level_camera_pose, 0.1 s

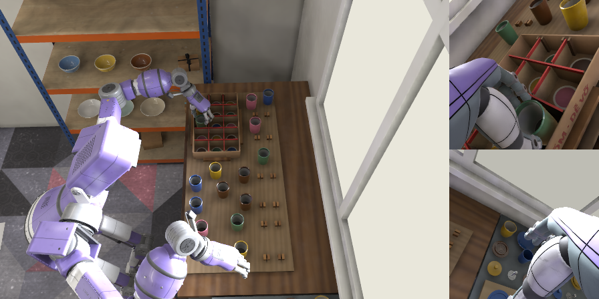R -20 1149 380, 0 100 0, 99 0 -15, 96, tips 15 -12 123, 21 106 124, 4 106 125, -13 107 122. L -133 1419 1139, 0 100 0, -86 0 52, 49, tips 15 -15 125, 24 -79 126, 6 -78 126, -10 -43 56. Base. Camera 1506, -2 83 56, 100 2 0
R495787345500600500599500485096t500500500i500500500m500500500r500500500 L467855535500600500414500552049t500500500i500500500m500500500r500500500 B500500500

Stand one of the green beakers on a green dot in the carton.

L467851533500600500416500555060t500507500i499494500m500494500r500501503
